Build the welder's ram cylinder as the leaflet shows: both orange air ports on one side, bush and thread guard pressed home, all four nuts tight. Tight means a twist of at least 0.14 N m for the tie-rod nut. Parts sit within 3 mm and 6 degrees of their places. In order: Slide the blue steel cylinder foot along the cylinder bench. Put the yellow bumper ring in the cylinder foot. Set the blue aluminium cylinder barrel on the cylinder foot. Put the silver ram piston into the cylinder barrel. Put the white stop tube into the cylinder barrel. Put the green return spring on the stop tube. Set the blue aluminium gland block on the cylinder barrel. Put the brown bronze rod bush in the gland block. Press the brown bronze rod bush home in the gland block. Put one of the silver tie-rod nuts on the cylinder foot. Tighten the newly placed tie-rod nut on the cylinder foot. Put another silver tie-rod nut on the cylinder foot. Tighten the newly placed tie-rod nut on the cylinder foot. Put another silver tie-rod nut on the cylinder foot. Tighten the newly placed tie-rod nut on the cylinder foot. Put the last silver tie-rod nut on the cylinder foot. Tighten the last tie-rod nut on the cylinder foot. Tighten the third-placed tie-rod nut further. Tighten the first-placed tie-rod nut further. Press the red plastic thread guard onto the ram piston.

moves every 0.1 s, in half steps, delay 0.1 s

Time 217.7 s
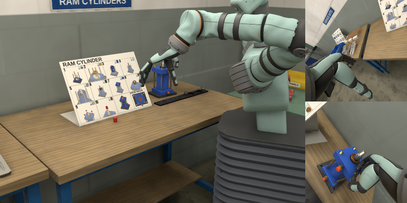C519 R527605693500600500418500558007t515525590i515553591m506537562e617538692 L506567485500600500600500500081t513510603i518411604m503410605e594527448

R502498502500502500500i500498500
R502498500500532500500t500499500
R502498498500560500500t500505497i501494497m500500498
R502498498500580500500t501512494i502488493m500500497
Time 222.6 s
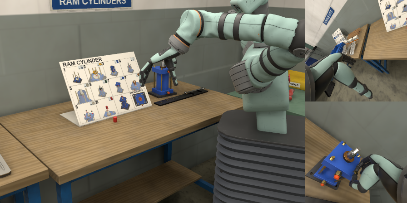C519 R528605693500600498480502598001t513528589i516548590m505537559e598534686 L506567485500600500600500501081t513510603i518411604m503410605e594527448

R500496498502608500500t503512494i501490495m500500497
R500496500502608498500t503509495i500492496
R500496500502608498500t504507497i499495498m500500498
R500496500502606500500t504504498i498497498m500500498
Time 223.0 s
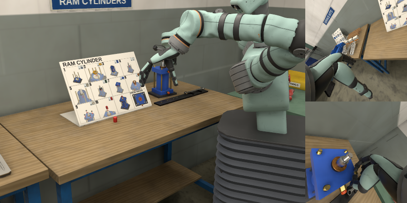C519 R527605693500600500558501582001t512528590i516548591m505537556e581535679 L506567484500600500600500501081t513510603i518411604m503410605e594527448

R500496500500598500500t503503499i500499499m500500498
R500498500500584500500t503502499i500499499m500501498
R500498500500550500500t502501499i500499499m500501500
R502498502500518500500m500500501
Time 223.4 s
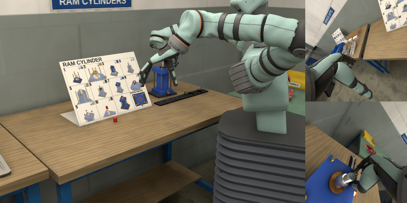C519 R527605692500600500596500528003t515527590i515550591m505537553e574540675 L506567484500600500600500500081t513510603i518411604m503410605e595527449

R502498502t501503499i501497499
Rt501505498i501495498
Ri501496498m500500499
Rt500501499i500499499
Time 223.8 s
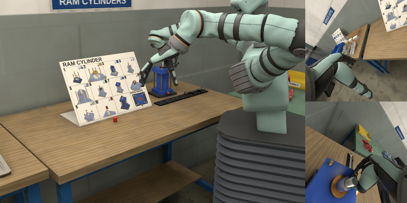C519 R527605693500600500597500524003t515528590i516549591m505537554e573540675 L506567484500600500600500501081t513510603i518411604m503410605e595527448

R502496502500494500500t500499500i500501500m500501500
R502496502500464500500t500498500i499502500m500500501
R504498501500432500500t500497500i499502500
R504498499500412500500t500496501i499503500
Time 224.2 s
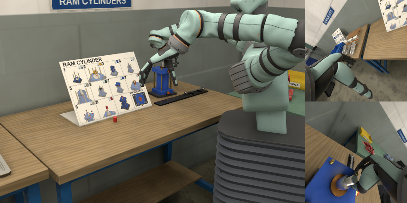C519 R527605693500600500591500543005t515526590i515551591m505537554e576537676 L506567485500600500600500500081t513510603i518411604m503410605e595527449

R504496501498402500500t500496500i500504500
R504496501498398500500t500498500
R502498502500398502500i500503500m500500501
R502498502500398502500m500500504
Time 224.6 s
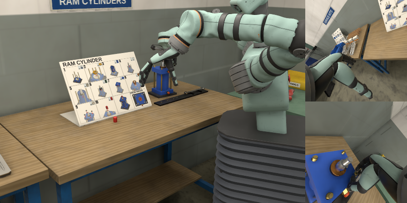C519 R527605693500600500536500593011t515522590i515555591m505537555e589532682 L506567484500600500600500500081t513510603i518411604m503410605e595527448

R502498502498398500500m500500505
R502498502498400500500
R503498504500400500500
R501498504500408500500
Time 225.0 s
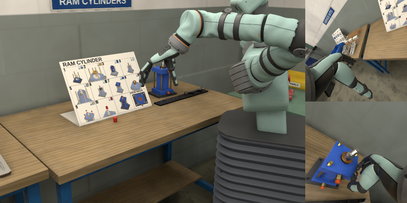C519 R527605693501600500460500592011t515522590i515556591m505537559e607535689 L506567485500600500600500500081t513510603i518411604m503410605e595527448

R501496504498422502500i500500501
R502496502498454502500
R502498502498484502500t500500501m500500502
hold
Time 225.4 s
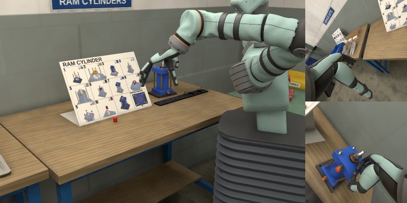C519 R527605693500600500422500563011t515522590i515556591m505537560e616538691 L506567485500600500600500501081t513510603i518411604m503410605e594527448

Ri499501500
Rt500503500i500498500m500500501
R502498500500492500500t500505500i500496501
R502498500500484500500
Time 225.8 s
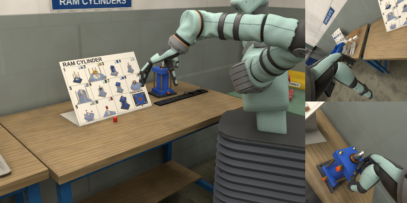C519 R527605693500600500421500562010t515523591i515555591m505537562e616538691 L506567485500600500600500500081t513510603i518411604m503410605e594527448

Ri500496500
R502498500500504500500t500501499i500497499
R502498500500536498500t501508495i502491495m500500498
R502498500500570498500t502515491i503486491m500500497
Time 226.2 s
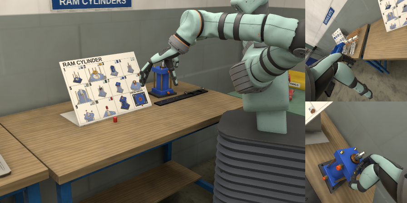C519 R527605694500600500421500562005t515526590i515551591m505537562e615538691 L506567485500600500600500501081t513510603i518411604m503410605e594527448

R502498498500592500500i503487491
R502496498500604502500t502514493i502487493m500500497
R500494498502608500500t502513494i502489494e405478464
R500494498502608498500t502511495i502490495m500500497
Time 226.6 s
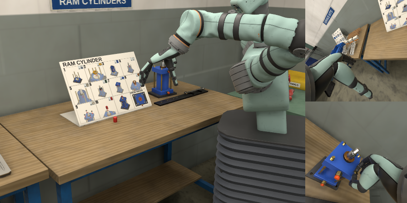C519 R528605693499600499480501598001t514528589i516548590m505537558e598534686 L506567484500600500600500501081t513510603i518411604m503410605e594527448

R500496500502608500500t502510496i501492496
R500496500500608500500t502507497i501494497m500500498
R500496500500608498500t502505498i500496498m500500498
R500498500500606498500t503503498i500497498m500500498
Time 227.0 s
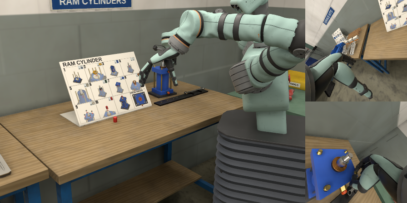C519 R527605693499600499558501582002t513528590i516548591m505537555e582535679 L506567484500600500600500501081t513510603i518411604m503410605e595527448

R500498500502598500500t503502499i500499499
R502498500502584500500t502501499i500499499m500501499
R502496500500552500500m500500501
Rt501502499
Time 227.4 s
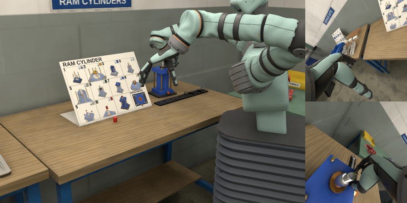C519 R527605693500600500596500528003t514527590i515549591m505537554e574540675 L506567484500600500600500500081t513510603i518411604m503410605e595527449

Rt501503499i500497498m500500501
Rt502504499i501496498m500501499
Rt502505499
Rt502506498i501494497
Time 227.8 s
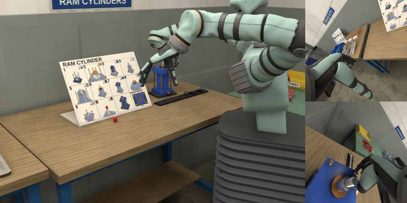C519 R527605693500600500597500524003t515527590i515549591m505538554e574540675 L506567485500600500600500501081t513510603i518411604m503410605e595527449

Rm500500499
Rt501505498
Ri501495498
hold
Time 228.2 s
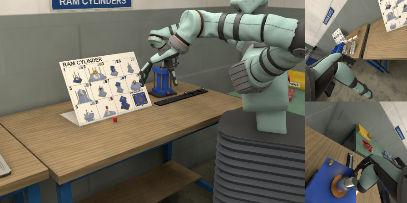C519 R527605692500600500597500524003t515528590i516549592m505538553e574540675 L506567485500600500600500500081t513510603i518411604m503410605e595527449

Rt501504499
hold
Rt500502499i500498499
Rt500500499i499500500
R502496500500480500500t500499500i500501500
R504496499500448500500t500498500i500502500
R504498501500422500500t500498500i500502500
R504498501500406500500t500497500i500503500
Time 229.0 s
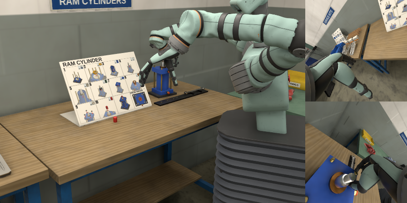C519 R527605693500600500587500549006t514526590i515551592m505538553e578536677 L506567484500600500600500500081t513510603i518411604m503410605e595527449

R502496502498398500500t500496500i499506500m500499503
R502496502498398500500m500499506
R504498501500398500500t500499500m500498506
R502498502500398500500i500501500m500500505
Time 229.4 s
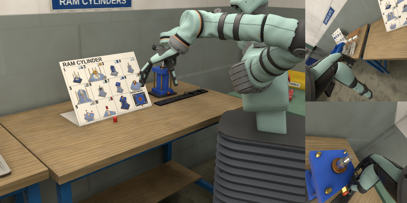C519 R527605693500600500527500596011t514522590i514556592m505537557e591532683 L506567484500600500600500500081t513510603i518411604m503410605e595527448

R502498502498400500500m500500504
R503498504498400500500
R503498504498402502500
R502498502498412502500
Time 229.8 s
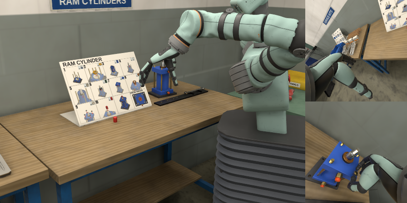C519 R527605693501600500451501587011t514523590i515557591m505536562e609535690 L506567485500600500600500500081t513510603i518411604m503410605e595527448

R500496502498436502500
R501496504498472502500
hold
R502498500500500500500
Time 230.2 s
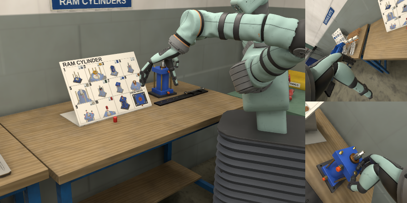C519 R527605693500600500422500563011t514523590i515557591m505536562e616538691 L506567485500600500600500501081t513510603i518411604m503410605e594527448

hold
hold
hold
hold
hold
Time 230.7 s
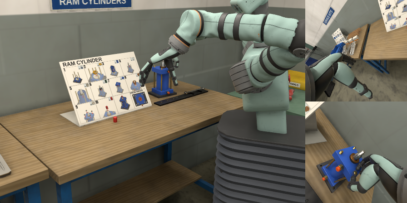C519 R527605693500600500422500563011t514523590i515557591m505536562e616538691 L506567485500600500600500500081t513510603i518411604m503410605e594527448

R500498500
hold
R502498498
hold
Rt500502500i500497500
R502498500500494500500t500504500i500495500
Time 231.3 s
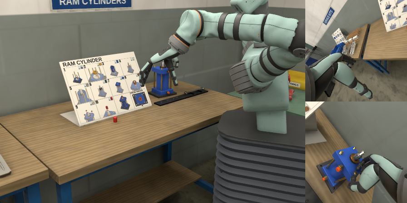C519 R527605693500600500422500563010t514523590i515556591m505536562e615538691 L506567485500600500600500500081t513510603i518411604m503410605e594527448

R502498500500490500500t500504500
Ri500495500
R504498499500506500500t500501500
R504498499500536500500t500502498i500497498
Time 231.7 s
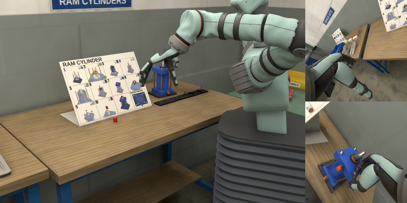C519 R527605693500600500421500561004t514526590i515551591m505536562e616538691 L506567485500600500600500500081t513510603i518411604m503410605e594527448

R502498500500568500500t501509495i502491495m500500498
R502498498500590500500t502515492i503486491m500500497
R502496498500602500500
R501496496500606500500t503515492i503486492m500500497e405480464
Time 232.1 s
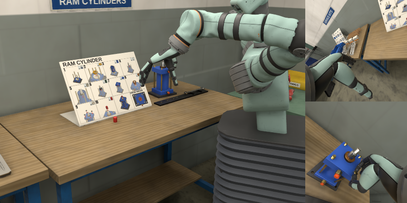C519 R528605693500600499472501596002t514528589i516549590m505536559e603535688 L506567485500600500600500501081t513510603i518411604m503410605e594527448

R499496496502606500500t502514493i502488493
R500496498502606498500t502512494i502489494m500500497
R500496498500606498500t502510495i502491495
R500496498500606500500t502508496i501492496m500500497
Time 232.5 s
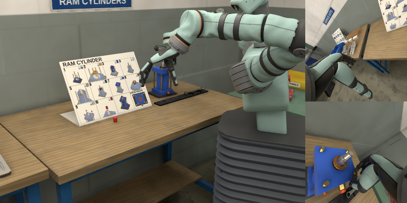C519 R528605693500600500551500586002t513528590i517548591m505536556e585534680 L506567484500600500600500501081t513510603i518411604m503410605e595527448

R500496500500604500500t503506497i500495497
R500496500500598500500t503504498i500496498m500500498
R500496500500584500500t503503499i500497499m500501498
R500496500500550500500t502502499i500498499m500501499
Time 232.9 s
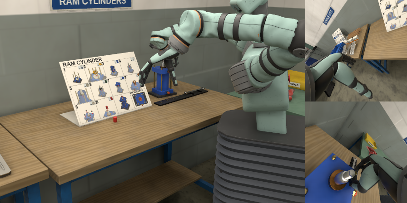C519 R527605692500600500595500531002t514528590i516549591m505537554e574539675 L506567484500600500600500501081t513510603i518411604m503410605e595527449

Rt502501499m500501500
Ri500499499m500500502
hold
Rt501501500
Rt500501500i500499500m500500499
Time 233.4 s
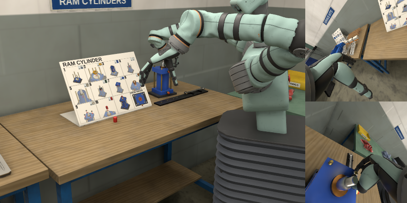C519 R527605692500600500597500524003t515527590i516550592m505537555e573540675 L506567485500600500600500500081t513510603i518411604m503410605e595527448

R504498499500494500500t500499500i500500501
R504498501500464500500t500498500i500501500
R504498501498432500500t500498500i500502500
R502498502498412500500t500497500i500503500
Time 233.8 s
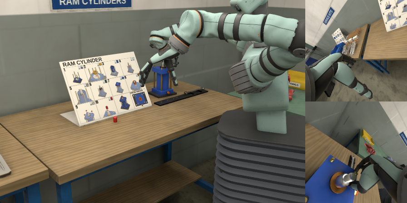C519 R527605692500600500587500549005t515526590i516550591m505537554e577537676 L506567484500600500600500500081t513510603i518411604m503410605e595527448

R502498502500402500500t499496500i499506500m500500501
R503498504500398500500t500497500i499507500m500499504
R502498502498400500500i499507500m500499506
R504498501498400500500i499505501m500499506
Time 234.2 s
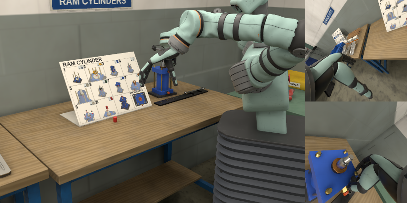C519 R527605693500600500528500596012t514522590i515557591m505536557e589532682 L506567484500600500600500500081t513510603i518411604m503410605e595527448

R504498501500398500500t500500501i499503501m500500505
R502498502498398502500i499501501
R501498504498400502500
R501498504498408500500
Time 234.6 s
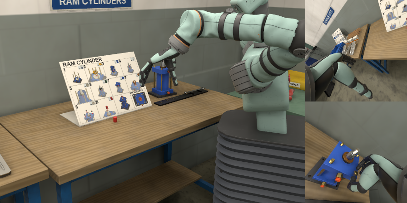C519 R527605693500600500452500588013t514522591i514559591m505536562e607535689 L506567484500600500600500500081t513510603i518411604m503410605e594527448

R500498502498420500500i500499501
R502498502498454502500
R502498502500486502500i500498501
hold
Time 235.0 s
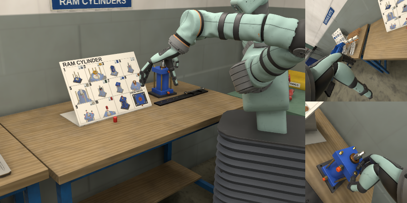C519 R527605693500600500422500563012t514522591i514558592m505536562e615538691 L506567485500600500600500501081t513510603i518411604m503410605e594527448

hold
R502500502498490500500t500502500i500497500
R502500502498480500500t500504500i501494500
R504500501498476500500
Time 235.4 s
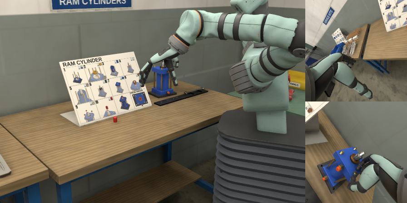C519 R527605693500600500418500557009t515524591i514555592m505536562e617538692 L506567485500600500600500500081t513510603i518411604m503410605e594527448

R504500501500478500500t500503500i501495500
R502498500500488500500t500502500
R502498500500502500500t500502500i500499500
R502498500500532498500t500502500
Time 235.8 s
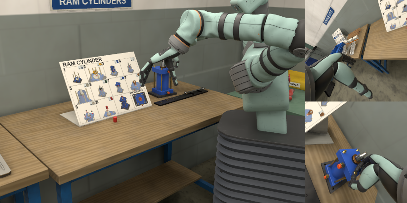C519 R527605693500600500413500549004t515527591i515550592m505536562e618539692 L506567485500600500600500500081t513510603i518411604m503410605e594527448

R502500500500564498500t500502498i500496498
R502500500500582500500t501508495i502490495m500500498
R502498498500592500500t502513492i503486492m500500497e429478481
R502498498502596500500t502510494i502489494
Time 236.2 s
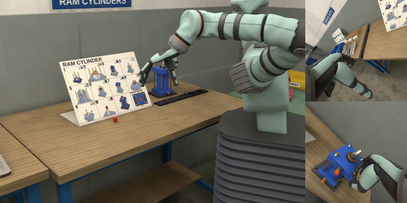C519 R527605694500600498454501589003t514527590i516549591m505536560e607536689 L506567485500600500600500501081t513510603i518411604m503410605e594527448

R502498498502596500500t502507497i501492497m500500497
R501498496502596500500t501507497i501493497m500500497
R499498496502596500500t500506498i501494498
R500498498500596500500t500505498i501495498m500500497
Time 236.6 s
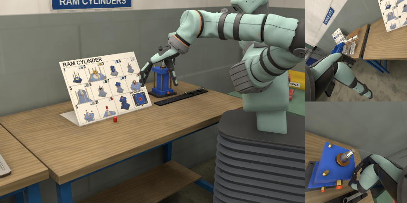C519 R528605693499600500524500597003t514527590i515548591m505536557e591534683 L506567484500600500600500500081t513510603i518411604m503410605e594527448

R500498498500596500500t501504498i501496498
R500498498500596498500m500500498
R498498498500594500500t501503499i500497499m500501498
R498498498500586500500t501502499i500498499m500501500
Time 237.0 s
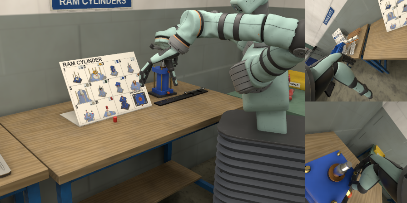C519 R528605693499600500583501556004t514526590i515549592m505537554e578537677 L506567484500600500600500500081t513510603i518411604m503410605e595527448

R500498500500574500500i500497499
R500500500500546500500
Rm500500501
Ri501496498
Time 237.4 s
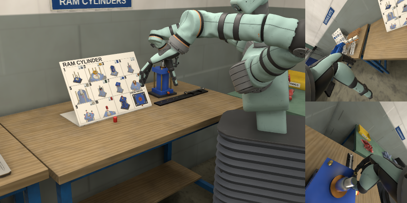C519 R527605692500600500597500524004t514526590i515549592m505537555e574540675 L506567484500600500600500500081t513510603i518411604m503410605e595527448

Rt502503499
Rt501503499
Rt500501500i500499500
Rt500499500i500501500
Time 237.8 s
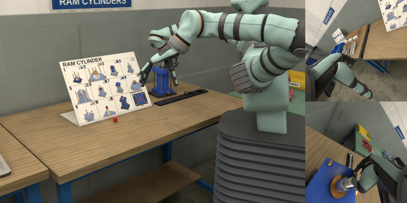C519 R527605692500600500597500524005t514526590i515550591m505537555e574540675 L506567484500600500600500501081t513510603i518411604m503410605e594527448

Rt500498500
R502496502t500497500i500502500
R502486502i499503500
R502472500t500496500i499506500m500500501
R504460497t500498500m500499504
R504450497m500500505
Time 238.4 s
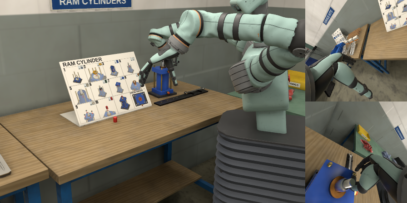C519 R527601693500600500597500524011t514523590i515554591m505537556e574537674 L506567485500600500600500501081t513510603i518411604m503410605e595527448

R503438492500496500500m500500505
R503432479500488500500
R509458446500464500500m500500502
R513492416502442500500
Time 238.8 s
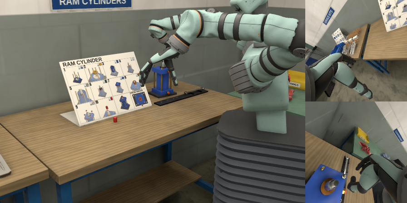C519 R527589689499600500595501532012t514522590i514557592m505537561e578528672 L506567485500600500600500501081t513510603i518411604m503410605e595527448

R512526420500432500500
R508554438500430498500
R505580461500430498500
R503598479498430500500
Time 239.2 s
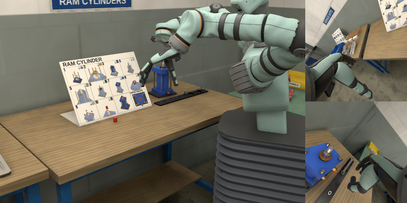C519 R529597673500600501566499575012t514522590i514557592m505537562e580529674 L506567484500600500600500500081t513510603i518411604m503410605e594527448

R504606485496432501500
R506604485498434500500
R506592487498440502500
R505576489498448502500
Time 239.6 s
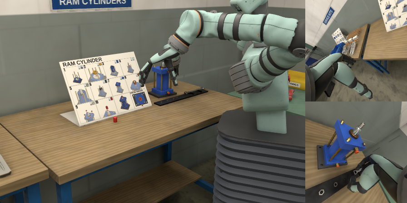C519 R530620669501600501520499598012t514522590i514557592m505537562e579539679 L506567485500600500600500500081t513510603i518411604m503410605e595527448

R503556494498462502500
R503536496498476500500
R502516498498488500500
R502504500
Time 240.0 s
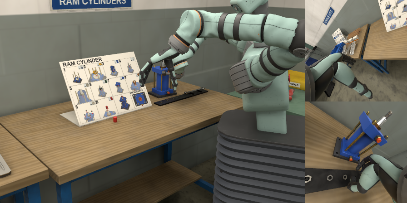C519 R530632668501600500495500600012t514522590i514557592m505537562e579543680 L506567485500600500600500500081t513510603i518411604m503410605e595527448

R502498502500500502500
hold
hold
hold
hold
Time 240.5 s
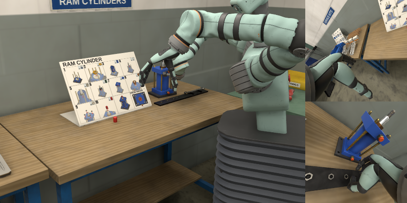C519 R530632668500600500494500600012t514522590i514557592m505537562e579543680 L506567485500600500600500500081t513510603i518411604m503410605e595527448

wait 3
R502520500500494500500
R502540500500488500500
R502540500500490500500
R502534500
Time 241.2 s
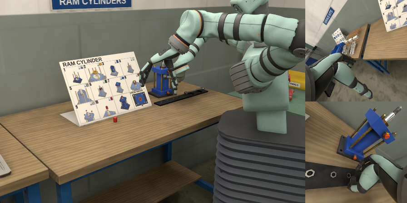C519 R530638668500600500489500599012t514522590i514557592m505537562e577547680 L506567484500600500600500500081t513510603i518411604m503410605e595527448

R502526500
R502514500
R504506499
hold
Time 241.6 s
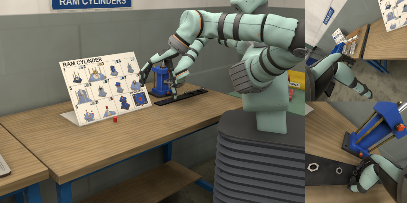C519 R530643668500600500488500599012t514522590i515556591m505537562e576550680 L506567484500600500600500500081t513510603i518411604m503410605e595527448

hold
Rt500500501
Rt501502501i500499502
Rt500504500i500496501
hold
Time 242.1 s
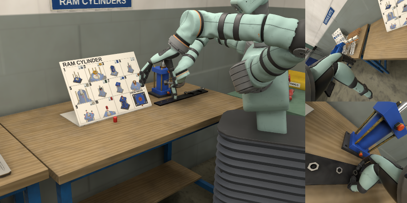C519 R530643668500600500488500599010t514523590i515555591m505537562e576550680 L506567484500600500600500500081t513510603i518411604m503410605e594527448

Rt500504500i500496501
Ri500496501
Ri500496501
Rt500502500i500496501
Rt500499500i500499500
